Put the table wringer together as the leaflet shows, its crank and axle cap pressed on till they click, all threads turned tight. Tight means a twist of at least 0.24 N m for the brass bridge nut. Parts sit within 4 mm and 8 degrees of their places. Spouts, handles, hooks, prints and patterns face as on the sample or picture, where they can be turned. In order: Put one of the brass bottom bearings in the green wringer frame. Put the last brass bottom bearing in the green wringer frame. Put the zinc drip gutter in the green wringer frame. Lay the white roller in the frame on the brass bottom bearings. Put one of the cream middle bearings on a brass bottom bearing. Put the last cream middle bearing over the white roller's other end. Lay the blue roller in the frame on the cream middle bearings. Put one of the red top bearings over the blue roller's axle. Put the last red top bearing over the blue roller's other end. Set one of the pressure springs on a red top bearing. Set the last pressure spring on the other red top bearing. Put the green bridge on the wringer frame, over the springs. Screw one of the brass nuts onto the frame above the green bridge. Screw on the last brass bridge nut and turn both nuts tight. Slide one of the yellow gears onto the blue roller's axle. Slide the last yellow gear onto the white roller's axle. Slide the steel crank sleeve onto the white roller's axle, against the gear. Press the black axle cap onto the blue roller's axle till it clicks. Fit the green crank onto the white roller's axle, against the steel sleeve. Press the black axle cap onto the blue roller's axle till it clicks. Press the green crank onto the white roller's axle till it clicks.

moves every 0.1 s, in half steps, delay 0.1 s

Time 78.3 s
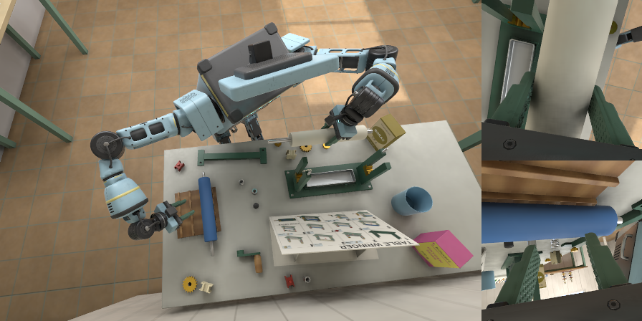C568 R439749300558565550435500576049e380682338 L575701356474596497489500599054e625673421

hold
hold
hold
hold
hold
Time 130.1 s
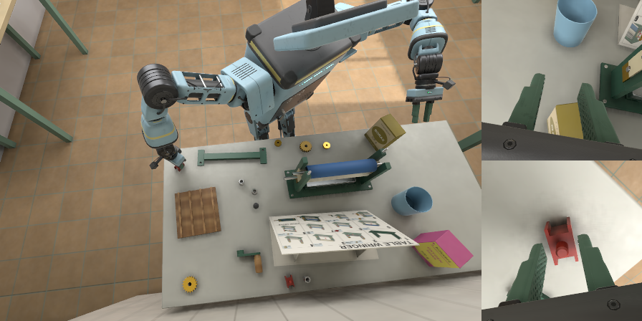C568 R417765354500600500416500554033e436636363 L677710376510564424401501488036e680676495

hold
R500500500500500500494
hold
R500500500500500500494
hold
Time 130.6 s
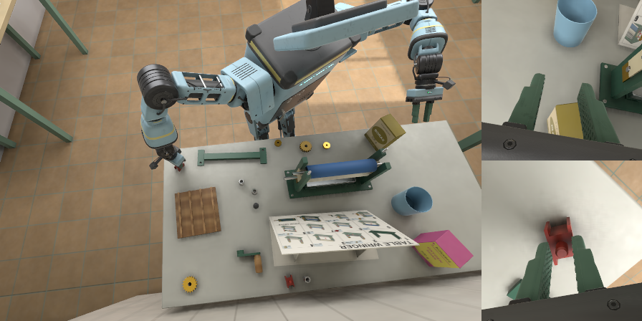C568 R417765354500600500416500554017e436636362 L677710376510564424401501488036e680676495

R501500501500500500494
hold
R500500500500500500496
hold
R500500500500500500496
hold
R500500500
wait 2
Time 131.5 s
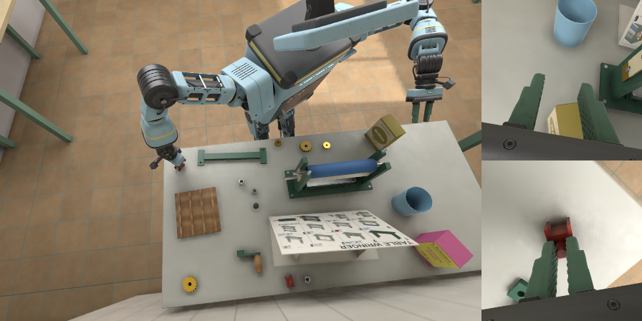C568 R417765354500600500416500554012e436636362 L677710376510564424401501488036e680676495

R501482499497496494500
R506462500497488486500
R523452497491474472500
R542452493486462459500
R552456491482458455500
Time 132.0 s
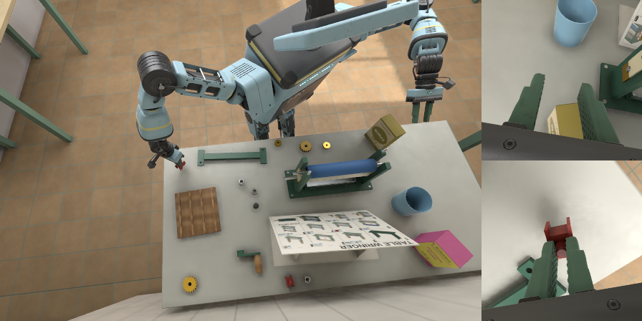C568 R422756353520598496409520537012e435631375 L677710376510564424401501488036e680676495

R558462491480456454500
R561464491476456455500
R561464491475458457500
R559464490472460457500e472542553
R559464493469460457500e473548543
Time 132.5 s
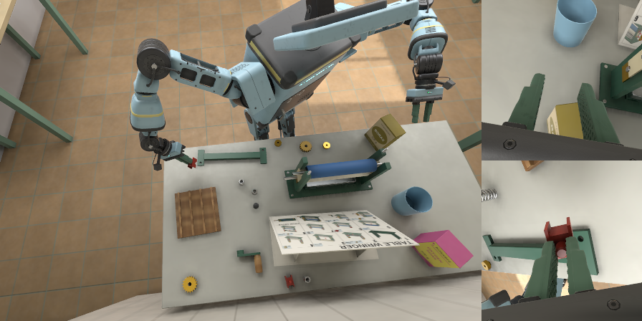C568 R438746350560579491420560492012e428639392 L677710376510564424401501488036e680676495

R558464494465460459500e479540519
R556466493463462460500
R555466491463462460500
R555466494461464460500
R552466497461466460500
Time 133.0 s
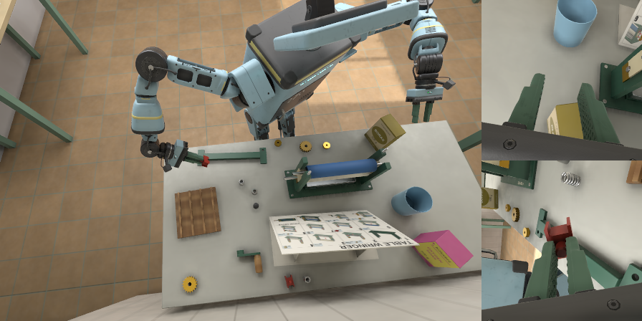C568 R454737348587548496458572445012e422651397 L677710376510564424401501488036e680676495

R551466499459466462500e480562509
R549466497458468460500e482564505
R549468497456470462500e484564499
R548468499455470460500e487562493
R547468500455470460500e490562485
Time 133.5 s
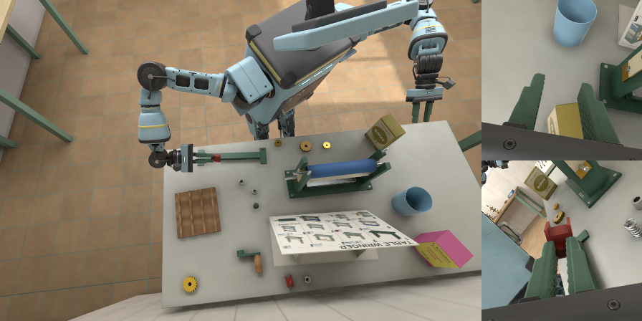C568 R468728347598515511503549413012e418668398 L677710376510564424401501488036e680676495

R545470499455472460500e491562480
R545472499455474460500e495562476
R544472500455476460500e498560473
R542472502455476460500e502556466
R542472502456476459500e503554462
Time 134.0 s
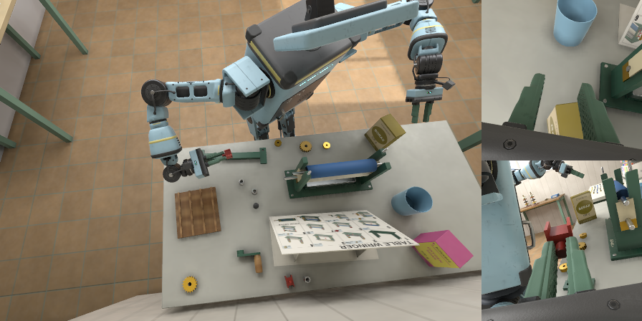C568 R480719347593489535536500407012e416684391 L677710376510564424401501488036e680676495

R541476500455476457500e506552456
R541476500455478457500e510548449
R541480500456478459500e513542446
R540480502455478457500e515534440
R538480500455478457500e518514429
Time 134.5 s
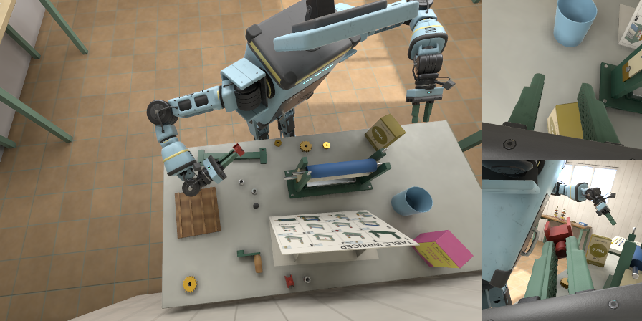C568 R491713347574476562543447428012e419697376 L677710376510564424401501488036e680676495

R540480499456478459500e520484415
R540482499456478459500e524464410
R540484499456478456500e531458409
R540486499458478455500e540460411
R540484499458476455500e540468420
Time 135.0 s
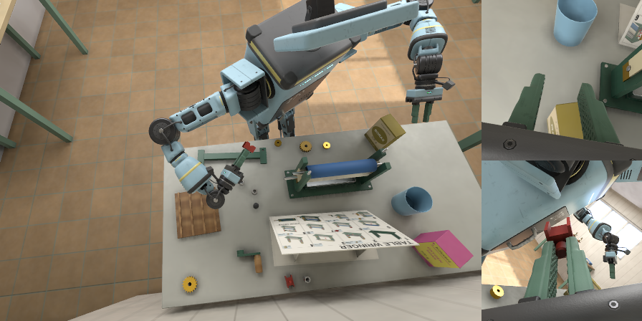C568 R502708346549482585525409467012e426689352 L677710376510564424401501488036e680676495

R540488499458476457500
R541490497461476457500
R539488496458474455500
R541490495458472457500
R542490493459472459500
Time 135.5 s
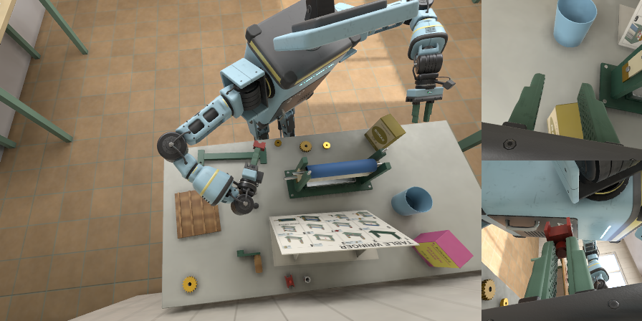C568 R513705345523505597488401508012e439682334 L677710376510564424401501488036e680676495

R542492493461472457500
R542494493459470459500
R542494493458470460500
R544494492458468460500
R545494490459466462500e554462469
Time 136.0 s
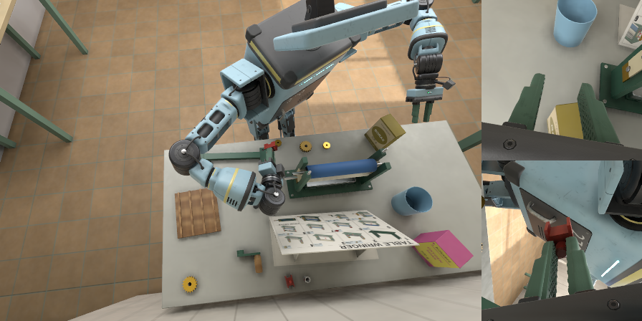C568 R524704343503539592446423534012e452675323 L677710376510564424401501488036e680676495

R548494487458466463500e552454474
R546494486458464466500
R546494486458464466500
R550496484457462467500
R552496483457462470500
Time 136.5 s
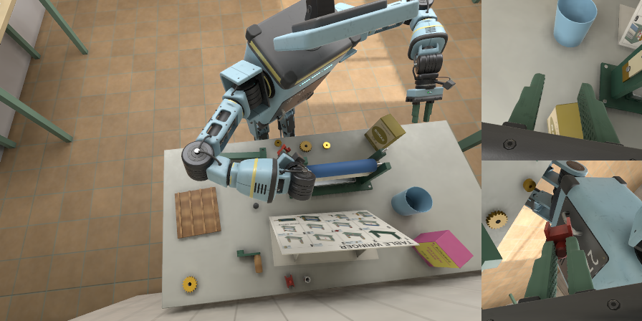C568 R537702339492573568414460533012e466665317 L677710376510564424401501488036e680676495

R552494483455462472500e545458493
R553494481454462476500
R553496481453462477500
R555498480451462479500
R549504480454464482500
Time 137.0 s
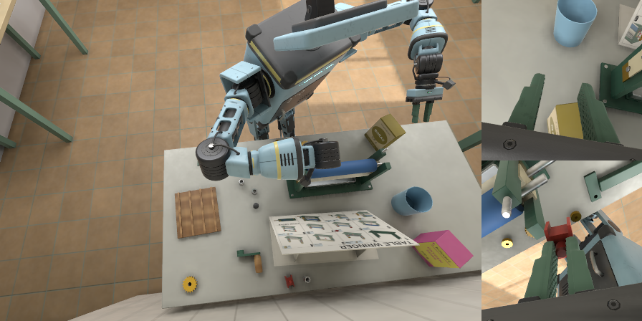C568 R552701333494596526401491508012e479655315 L677710376510564424401501488036e680676495

R538510483459468486500
R522518488469476490500
R510522493479484494500
R501522496490492496500
R499518499e494502500
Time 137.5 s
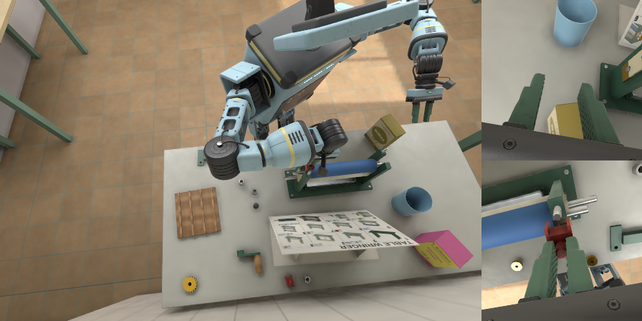C568 R558706330499600500401499489012e483653315 L677710376510564424401501488036e680676495

hold
R500504500
hold
hold
R499502501
R496506502500500497500
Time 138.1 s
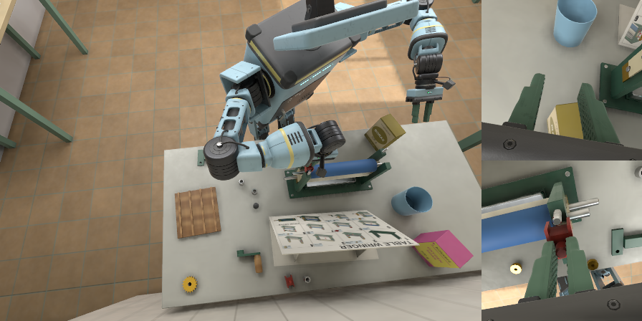C568 R557707330499600500401499489012e482653315 L677710376510564424401501488036e680676495

R497508500
R497508500
hold
R497502500
R503502500
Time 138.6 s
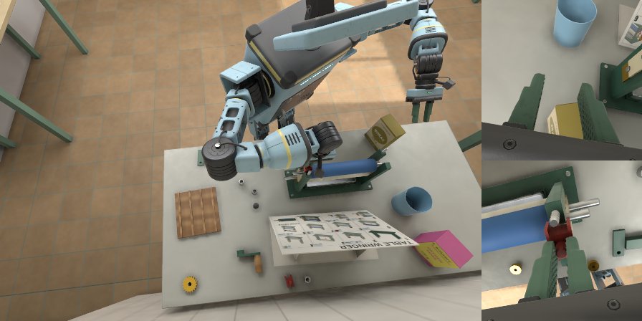C568 R557709331501600500401501489012e481655315 L677710376510564424401501488036e680676495

R506502500
R503504500
R497506500
R497506500
hold
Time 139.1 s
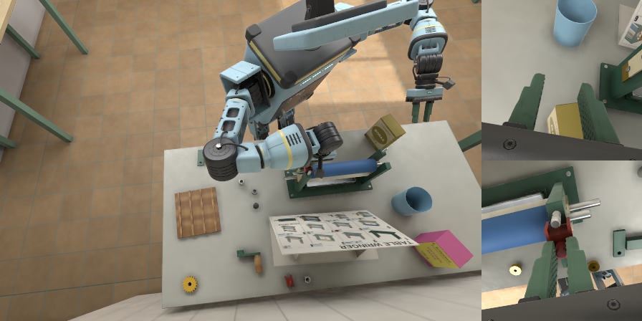C568 R557710331501600500401501489012e481655314 L677710376510564424401501488036e680676495

hold
hold
R500516500
R500534500
R500546500
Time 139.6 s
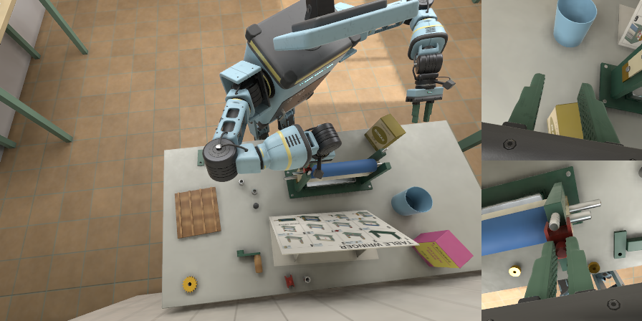C568 R557714331500600500401500489012e481657314 L677710377510564424401501488036e680676495

R500550500
R500544500e504514496
R501534499e503506497
R501522499
R500514500
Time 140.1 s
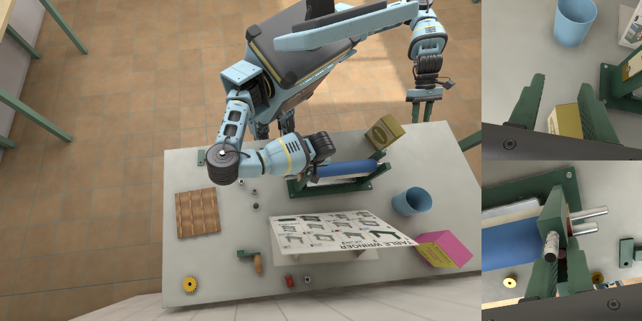C568 R557724331501600500401501489012e482660313 L677710377510564424401501488036e680677495

hold
hold
hold
R500502500500500500515
hold
hold
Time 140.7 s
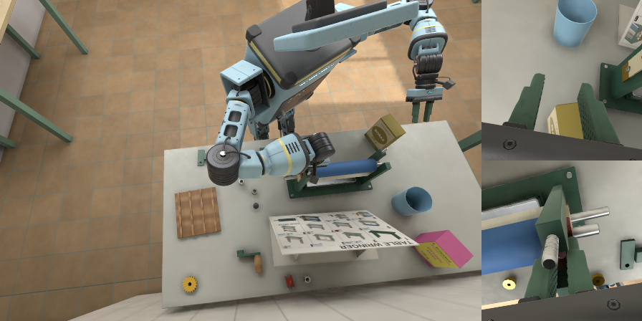C568 R557725331501600500401501489023e482661312 L677710376510564424401501488036e680677495

hold
R500486500
R500464500
R494444503500508497500
R487432507503520491500
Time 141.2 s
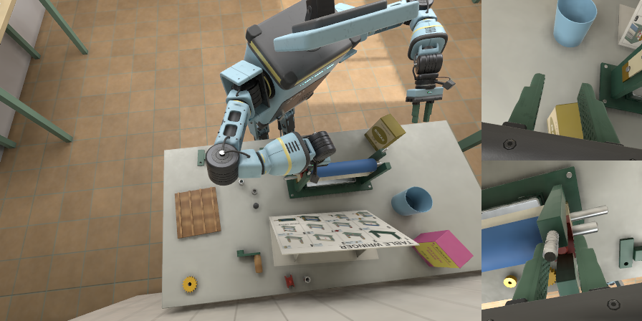C568 R557720331501600500401501489027e481658313 L677710376510564424401501488036e680677495

R465450514505534486500
R438490519509544481500
R432522499512550478500e382548537
R449534458513552477500
R485536428516552480500
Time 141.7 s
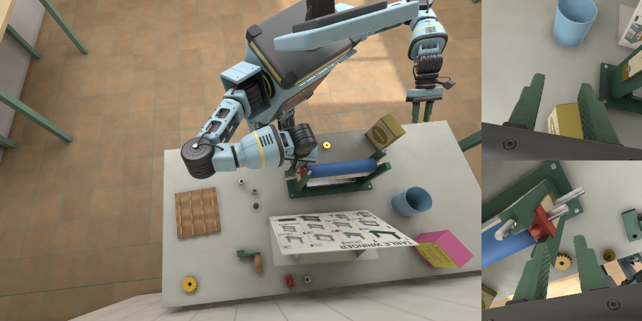C568 R545715332518598504405517527027e456667322 L677710377510564424401501488036e680676495

R520534417518552481500
R540530417518548481500
R543526422519544482500
R531522438518536484500
R511516456512526487500
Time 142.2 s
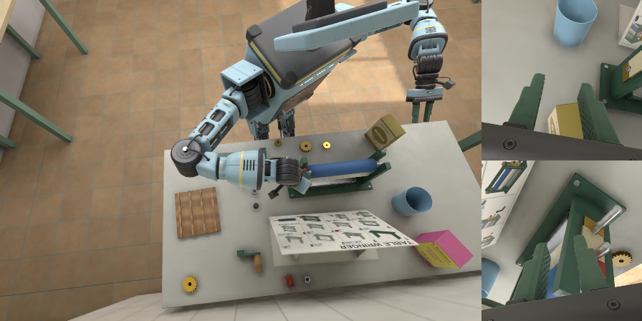C568 R550723310538592508431522569027e454673322 L677710376510564424401501488036e680676495

R499510475507514493500
hold
R500500497
hold
hold
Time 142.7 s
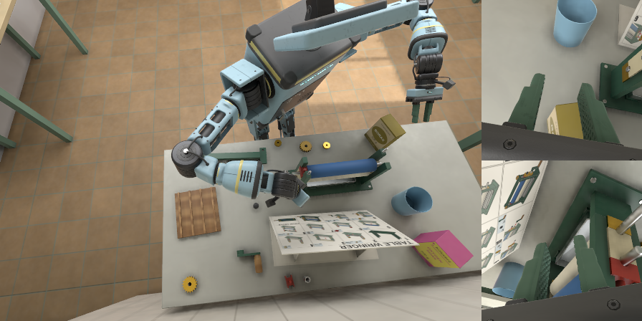C568 R551725306543590508438522576027e453674323 L677710376510564424401501488036e680676495

R500498500 L500498500
R501496501e500500500 L500496500e501506501
R501496501e500510497 L500496500e504516498
Re500524494 Le506526500
Re498536493 Le507534498
Re498536493 Le506534497
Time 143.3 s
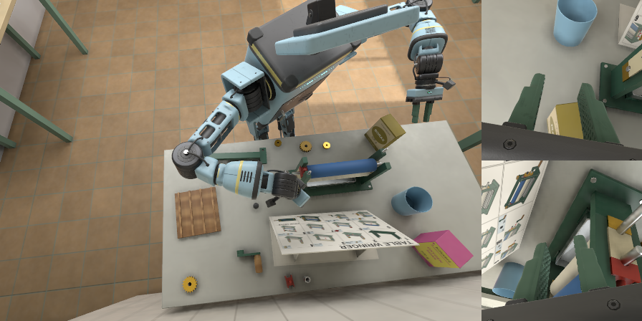C568 R551725306542590508438522576027e453678322 L677710376510564424401501488036e681681495

R499498501e500536494 Le507536496
Re500532494 L500496500e507532496
Re503532494 L501500499e505532494
R500500500e504532493 L501500499e505532494
Re504530493 Le507530493
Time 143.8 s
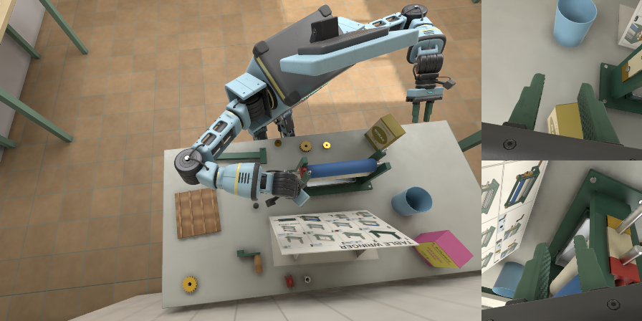C568 R551725306543590508438522576027e454688320 L677710376510564424401501488036e682691493

R500502500e505528494 L500502500e505528491
R500502500e504526496 Le504526493
Re504516496 Le501516496
hold
hold
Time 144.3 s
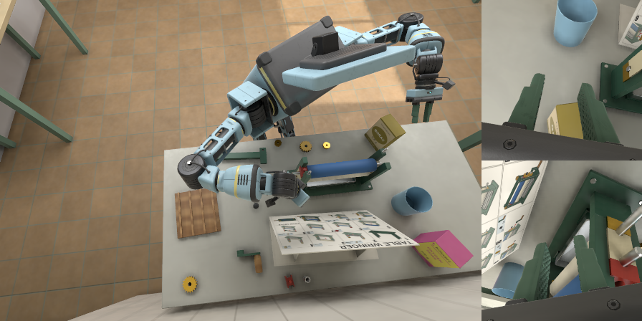C568 R551725306543590508438522576027e454693319 L677710376510564424401501488036e683696492

hold
hold
hold
R471504484509514503508
R440508468514528505500
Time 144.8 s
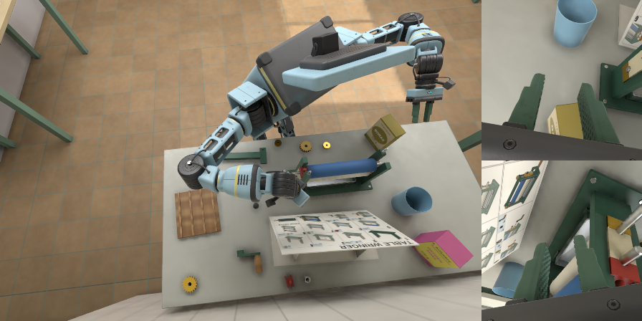C568 R550725305542590508439522576028e453694320 L677710376509564424401501488036e683696492

R413508464517534505500 L500500500
R400508466517536505500
R404508453517540505500
R415510436517544505500
R434512416513544504500
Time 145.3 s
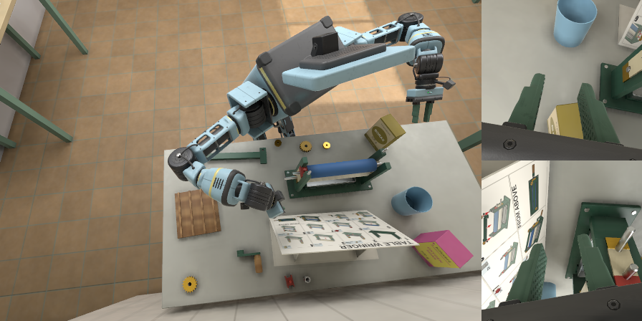C568 R526727294542590508469505595035e441700330 L677710377509564424401501488036e683696492

R453514404508542500500
R471520393506542497500
R488528390503542494500
R502536390498542490500
R512542391497542486500
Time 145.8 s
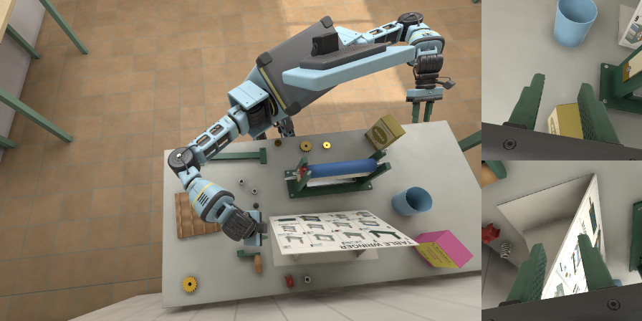C568 R516732267546589497509498600035e445700327 L677710377509564424401501488036e683696492

R524550396497538483500
R532554401494532480500
R544554407491518480500
R556552415490504482500
R567550426490498482500e568498451
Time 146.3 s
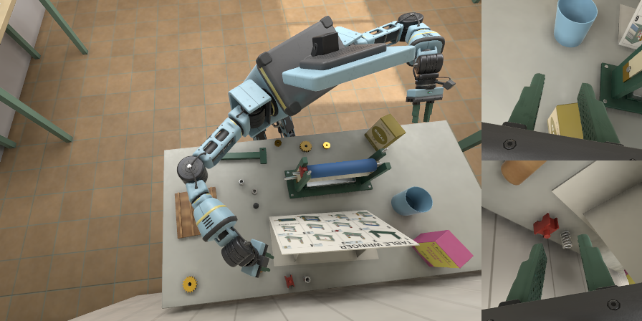C568 R523746240557580481534499594035e456701317 L677710377510564424401501488036e683696492

R572548441492496482500
R561538461492498485500
R545536485494498489500
R524520495
R508506500
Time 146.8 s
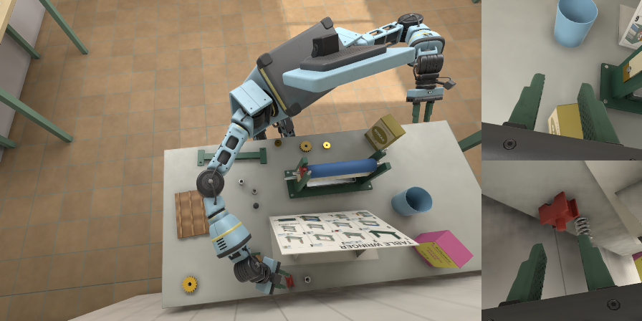C568 R537757229567571478532499595035e467704310 L677710376509564424401501488036e683696492

hold
hold
R511516497
R522528494
R528532494499500501500
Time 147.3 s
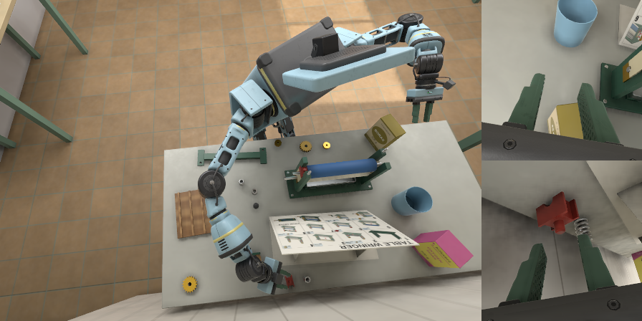C568 R539760229567571478532500595035e470705309 L677710377509564424401501488036e683696492

R524526492497500500500
R517518494
R511512497
hold
hold
